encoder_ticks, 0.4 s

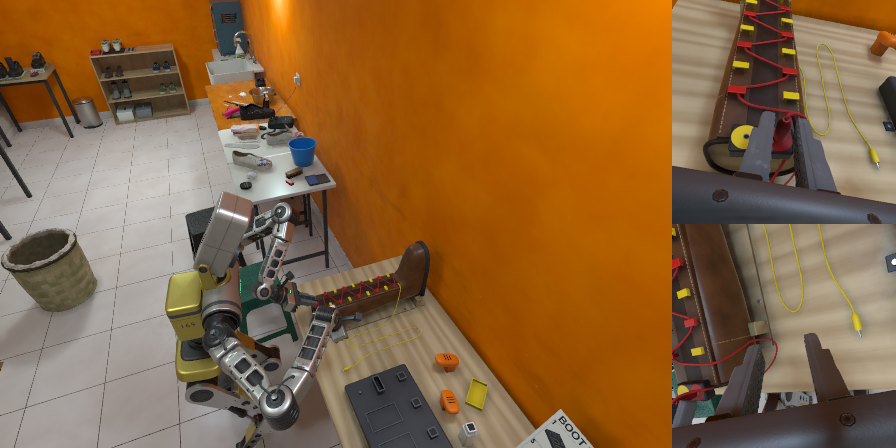R joints 105 63 -97 121 -86 63 55, 435 -171 191, 32 36 -88, 12 -93 -34, 36. L joints 119 -5 -115 134 -127 96 142, 363 -10 179, 87 -1 -50, -2 -100 0, 18. Torso joints 331. Base. Camera 240 -953 1286, 18 77 -61, 97 -24 -1
3243,2766,942,3424,1073,2769,2678,36,3406,1995,744,3568,602,3145,3667,18,331,0,0,2048

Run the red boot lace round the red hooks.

3242,2766,941,3425,1071,2767,2678,36,3444,2026,781,3571,639,3129,3628,18,332,0,0,2048
